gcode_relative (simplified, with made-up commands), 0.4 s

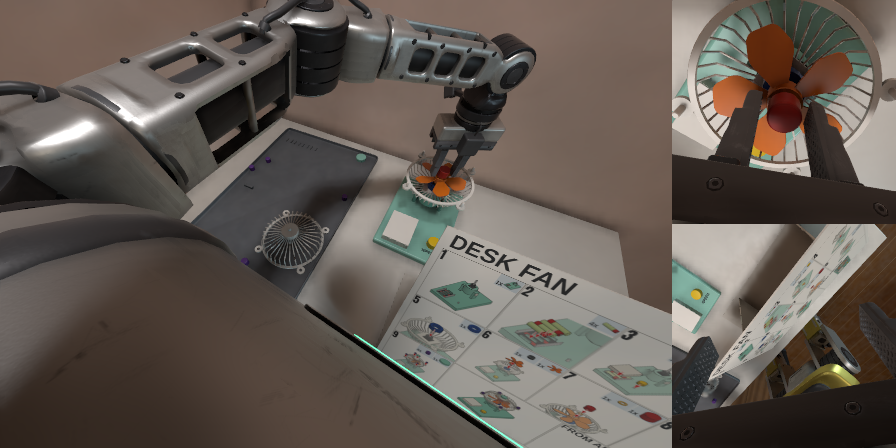R 325 -270 456, 0 0 -100, -58 -82 0, 110. L 549 30 144, 1 0 -100, 50 -87 0, 34. Base. Head 32 57. Camera 99 37 503, 46 29 -84, 53 -85 0

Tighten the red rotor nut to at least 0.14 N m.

T2 G91 G1 X-0.2 Y-0.4 Z-0.2 A0.0 B0.0 C0.2 S0.0
